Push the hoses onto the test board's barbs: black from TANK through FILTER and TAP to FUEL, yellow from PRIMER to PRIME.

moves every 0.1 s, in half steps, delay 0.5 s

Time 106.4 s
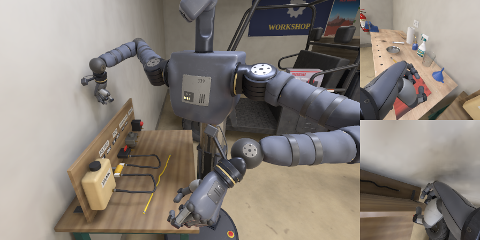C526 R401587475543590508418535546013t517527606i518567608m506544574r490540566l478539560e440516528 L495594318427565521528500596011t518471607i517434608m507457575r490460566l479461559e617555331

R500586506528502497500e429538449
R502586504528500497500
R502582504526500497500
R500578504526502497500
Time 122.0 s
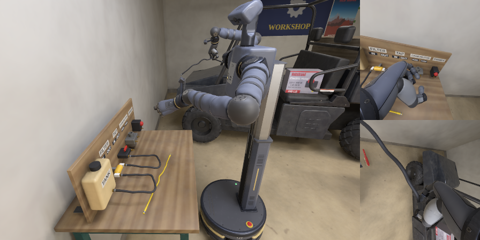C526 R577550628547588493457529586000t518538606i519556610m507545562r490543556l478542551e645512612 L478594472483565574597500523011t518471607i517434608m507457575r490460566l479461559e549555372

hold
R500504500 L500506500
R500516500e500516500 L500516500e500516500
R500530500e500532500 L500530500e500532500
R500542500e500542500 L500542500e500542500
R500550500e502544500 L500550500e500544500
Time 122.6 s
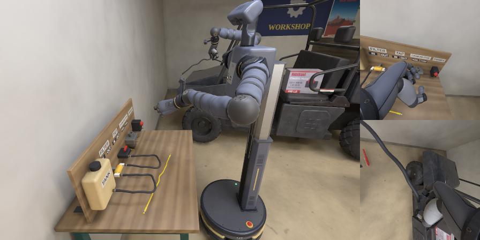C526 R577550628547588493457529586000t518538606i519556610m507545562r490543556l478542551e645512612 L478594472483565574597500523011t518471607i517434608m507457575r490460566l479461559e549555372

R500546500e500540500 L500548500e500542500
R500536500e500536500 L500538500e500538500
R500536500e500536500 L500534500e500536500
R500536500e500536500 L502534500e500536500
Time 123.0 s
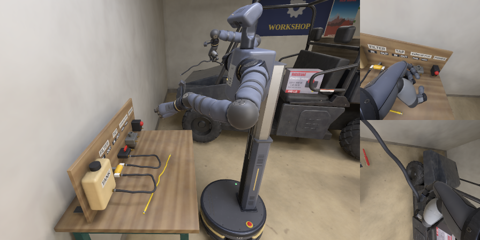C526 R577555628547588493457529586000t518538606i519556610m507545562r490543556l478542551e645516612 L478599472483565574597500523011t518471607i517434608m507457575r490460566l479461559e549558372

R500534500e500536500 L502534500e500536500
R500534500e500536500 L500536500e500536500
R500534500e500536500 L500536500e500536500
R500536498e500536500 L500536500e500536500
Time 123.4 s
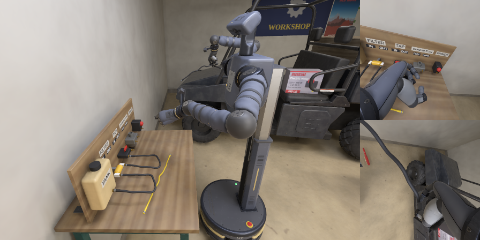C526 R577564628547588493457529586000t518538606i519556610m507545562r490543556l478542551e645524612 L478609472483565574597500523011t518471607i517434608m507457575r490460566l479461559e549567372

R500532498e500534500 L500532500e500534500
R500530500e500534500 L500530500e500532500
R500532500e500534500 L500532500e500532500
R500532500e500534498 L500532500e500532500
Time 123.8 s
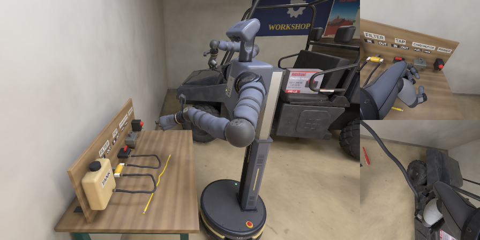C526 R577572628547588493457529586000t518538606i519556610m507545562r490543556l478542551e645532612 L478617472483565574597500523011t518471607i517434608m507457575r490460566l479461559e550575372

R500528500e498534498 L500530500e500532498
R500520500e498530500 L500520498e500526498
hold
hold
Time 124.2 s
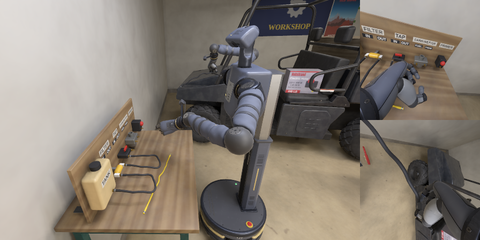C526 R577580628547588493457529586000t518538606i519556610m507545562r490543556l478542551e645540612 L478624472483565574597500523011t518471607i517434608m507457575r490460566l479461559e549583372

hold
hold
hold
R500500500
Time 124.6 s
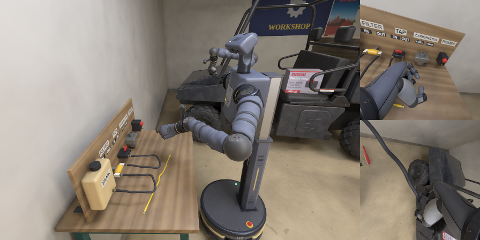C526 R577585628547588493457529586000t518538606i519556610m507545562r490543556l478542551e645547612 L478629472483565574597500523011t518471607i517434608m507457575r490460566l479461559e549590372

R496502499 L498500498
R485506501500498502500 L497502487500502500500
R467514501500494502500 L492502470500504500500
R441524500502490502500 L484504446500506500500
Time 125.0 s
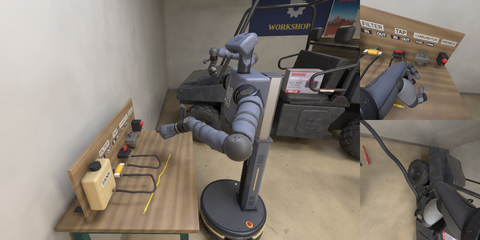C526 R577585628547588493457529586000t518538606i519556610m507545562r490543556l478542551e645547612 L478629472483565574597500523011t518471607i517434608m507457575r490460566l479461559e549590372

R423532499501488504500 L480506429500508500500
R418534494501486506500e438480536 L477506422500508500500
R420532492501484506500t501513492i503484489e438482532 L477502422500508500500
R427530489501484506500t501516490i503481487 L481502425500508500500
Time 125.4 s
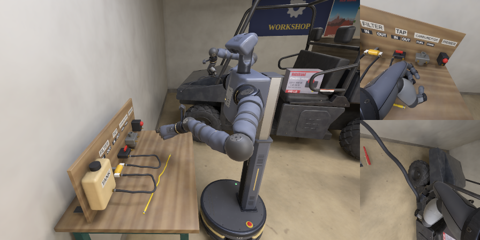C526 R575586629546588494456529585000t518538606i519556610m507545562r490543556l478542551e644547613 L477629470483565574598500522011t518471607i517434608m507457575r490460566l479461559e550589371

R435526487500484508500t501514492i503483489 L483502435500506500500
R444522487500484508500t501513493i503485490 L485500444500506500500
R448522485501486506500 L486500446500506500500
R443522478501484506500 L485502444500506500500
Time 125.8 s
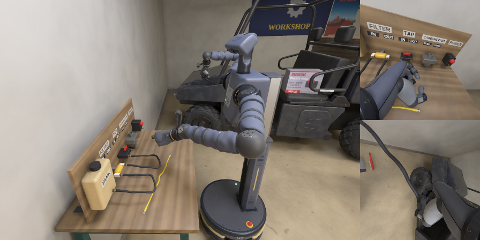C526 R559593628545589499448528581000t518538606i519556610m507545562r490543556l478542551e632545621 L473630455488565575599500516011t518471607i517434608m507457575r490460566l479461559e558584367

R431524470500478508500 L481506431500508498500
R422528462500472510500 L478506418500510500500
R414532450498466512500 L474506409500512500500
R411534435497462516500 L471510400500514500500
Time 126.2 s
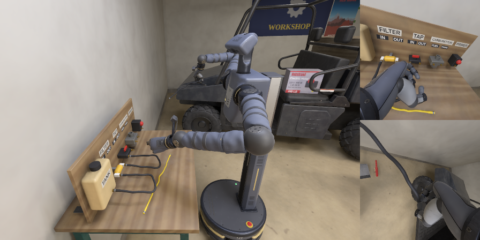C526 R545598626540591504437525574000t518538606i519556610m507545562r490543556l478542551e620547629 L469631441491565576599500512011t518471607i517434608m507457575r490460566l479461559e563579365

R414532423497458516500i503484489 L474514407502514502500
R419530416495456515500t501516490i503482487 L477518420502514502500
R427528408493456515500t501514492i503483489e409600494 L483516442500510500500
R434526403493456515500 L489512463498506500500
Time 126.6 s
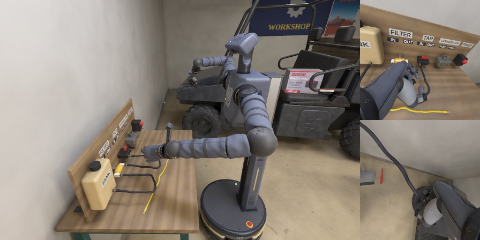C526 R529604619534594511424520561000t518538606i519556610m507545562r490543556l478542551e606554636 L465632424496565576600500506011t518471607i517435608m507457575r490460566l479461559e565580365

R443522399493458515500t502517489i505481486 L496508481498504500500
R452524394491462513500t502520487i505478484
R459524390492466511500t502518489i505480486
R466524387492468509500t501514492i503484489m500500499r500500499l500500499 L500500500
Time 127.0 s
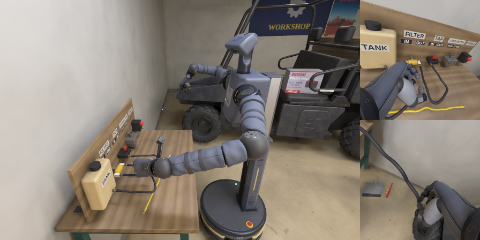C526 R510611602519597516407513533000t518538606i518556610m507545562r490543556l478542551e585576640 L460635406503564577600500496011t518471607i517434608m507457575r490460566l479461559e560584367

R474526385493476507500t501513493i503485490
R483528384495484505500
R491532384495490503500m500500501r500500501l500500501
R499536385498494502500
